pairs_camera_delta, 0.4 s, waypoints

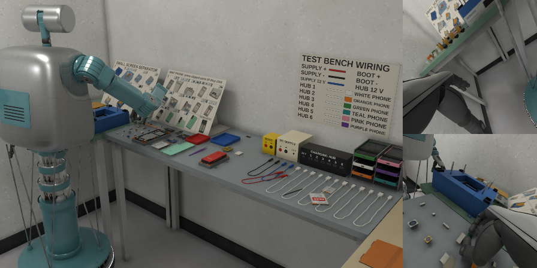R -343 -50 2204, -14 98 10, -85 -17 50, 5, tips 18 32 107, 18 61 107, 7 43 74. L -929 92 2100, 1 93 35, -44 32 -84, 96, tips 15 12 123, 21 -106 124, 4 -106 125. Base. Camera 1543, -1 -93 -36

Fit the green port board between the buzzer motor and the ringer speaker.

R: position x=-1 y=+10 z=+4 rotation rx=+0.2 ry=-0.2 rz=-0.1 grip=-1 thumb thumb_x=-1 thumb_y=+0 thumb_z=+0 index index_x=+1 index_y=-1 index_z=+0 middle middle_x=+0 middle_y=+0 middle_z=+0 | base forward=+0 left=+0 turn_left=+0.0
